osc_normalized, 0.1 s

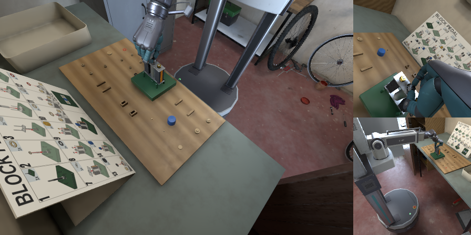R 665 -47 929, -2 0 -100, 99 15 -2, 0, tips 17 35 103, 19 61 104, 6 34 82, -9 30 74, -17 31 65. Base. Camera 1009 247 1325, -46 -21 -86, -57 81 11

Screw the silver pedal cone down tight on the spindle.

[-0.004, 0.002, -0.002, 0.002, 0.002, -0.288, 1.00, 0.000, 0.000, 0.000, 0.000, 0.000, 0.000, 0.000, 0.000, -0.006, 0.000, 0.000, 0.000, 0.000, -0.004, -0.007, 0.000, 0.000, 0.000]
